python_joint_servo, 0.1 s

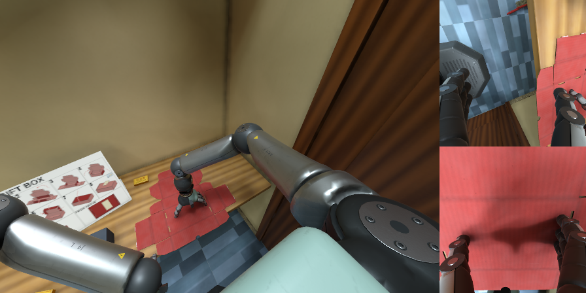R joints 79 19 -115 79 -60 -7 -119, 530 -115 797, 1 -1 -100, 1 -100 1, 126, tips 0 -78 144, 23 74 146, 0 75 146, -23 75 146. L joints 86 5 -132 134 -75 -47 26, 308 102 862, 34 1 -94, 90 -28 32, 126, tips 0 76 145, 23 -74 147, 0 -74 147, -23 -74 147. Torso joints 814. Base. Camera 126 -44 1548, 64 -39 -66, -52 -86 0
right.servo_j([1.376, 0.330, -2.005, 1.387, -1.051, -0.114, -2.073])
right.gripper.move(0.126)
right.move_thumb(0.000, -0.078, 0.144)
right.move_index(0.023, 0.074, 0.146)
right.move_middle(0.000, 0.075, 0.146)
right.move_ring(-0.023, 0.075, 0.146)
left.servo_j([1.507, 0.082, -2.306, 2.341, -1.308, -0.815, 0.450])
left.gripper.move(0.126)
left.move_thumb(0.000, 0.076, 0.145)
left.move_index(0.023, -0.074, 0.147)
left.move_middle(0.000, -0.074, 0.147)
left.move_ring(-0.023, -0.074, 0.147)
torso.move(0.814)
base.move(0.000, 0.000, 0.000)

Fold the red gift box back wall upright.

right.servo_j([1.367, 0.334, -2.013, 1.398, -1.038, -0.117, -2.092])
right.gripper.move(0.121)
right.move_thumb(0.000, -0.074, 0.146)
right.move_index(0.023, 0.071, 0.148)
right.move_middle(0.000, 0.071, 0.148)
right.move_ring(-0.023, 0.072, 0.147)
left.servo_j([1.509, 0.083, -2.304, 2.342, -1.308, -0.812, 0.449])
